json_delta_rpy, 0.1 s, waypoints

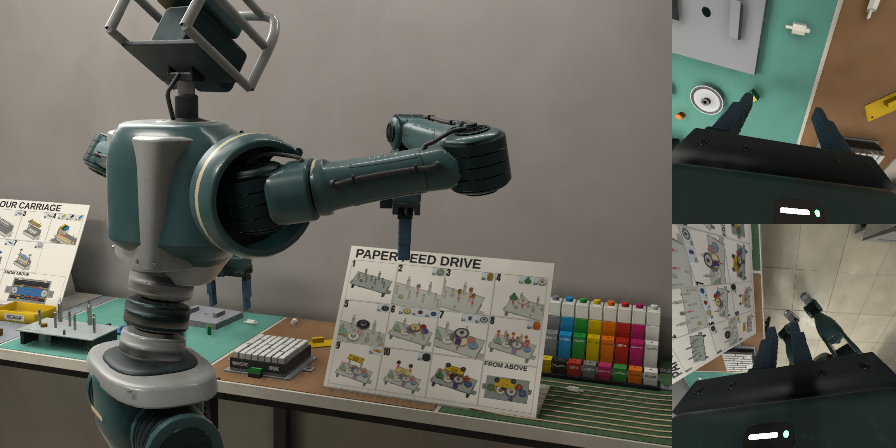R 377 -129 1115, -2 0 -100, -56 -83 1, 19. L 325 506 883, 8 4 -100, 58 -81 1, 83. Base. Camera -477 -1322 1408, 51 85 -17, 86 -51 1

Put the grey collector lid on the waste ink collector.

{"right": {"position": {"x": 0.4, "y": -0.1, "z": 0.6}}, "left": {"position": {"x": -2.6, "y": 71.8, "z": 0.4}, "rotation": {"roll": 0.4, "pitch": -0.4, "yaw": 0.2}, "grip": 1.00}, "base": {"forward": -0.5, "left": 0.4, "turn_left": 0.0}}
